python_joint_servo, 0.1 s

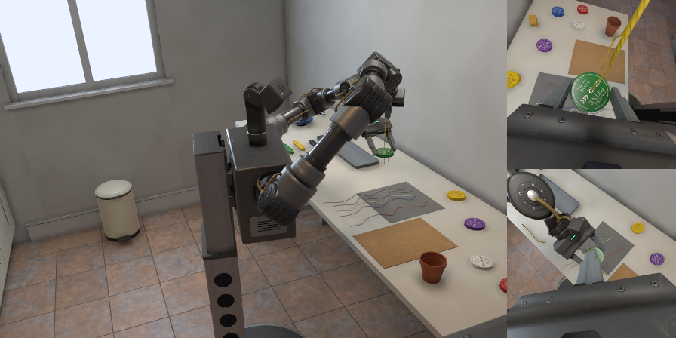R joints 138 2 -104 79 -46 35 -53, 534 115 403, 25 52 -82, 90 -43 0, 0. L joints 93 43 -64 106 -71 21 -97, 536 136 252, 12 -70 -70, -99 -17 0, 69. Torso joints 676. Base. Camera -107 -1478 1019, 8 90 -43, 99 -13 -7
right.servo_j([2.403, 0.034, -1.814, 1.379, -0.809, 0.612, -0.934])
right.gripper.move(0.000)
left.servo_j([1.632, 0.756, -1.112, 1.848, -1.246, 0.361, -1.688])
left.gripper.move(0.069)
torso.move(0.676)
base.move(0.000, 0.000, 0.000)

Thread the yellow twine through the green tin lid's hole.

right.servo_j([2.374, 0.048, -1.806, 1.433, -0.794, 0.547, -0.918])
left.gripper.move(0.055)
